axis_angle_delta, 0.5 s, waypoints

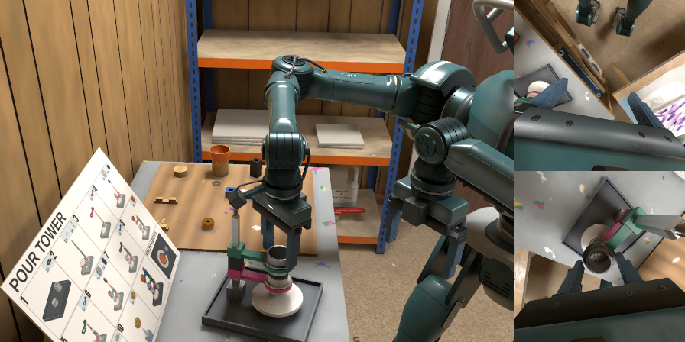R 495 -187 144, 0 0 -100, -1 -100 0, 58. L 352 6 198, 0 0 -100, 0 100 0, 110. Base. Camera 1010 422 754, -53 -70 -49, -80 60 1

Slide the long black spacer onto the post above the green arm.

right position: -3.3 -5.6 3.7; rotation: 0.55 -0.27 0.79 0.2
left position: 0.0 0.0 0.0
base: 0.0 0.0 0.0
